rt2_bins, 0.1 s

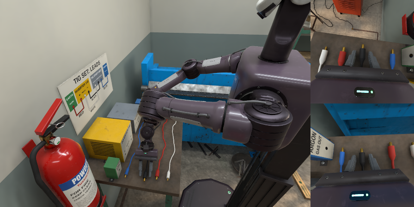R 572 -258 16, 19 -59 -79, -95 -31 0, 38. L 420 216 16, -19 58 -79, 95 30 0, 38. Base. Camera 182 605 756, 34 -75 -57, -91 -41 -1

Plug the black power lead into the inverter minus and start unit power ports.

0 128 128 128 128 128 128 254 128 128 128 128 128 128 255 128 128 128
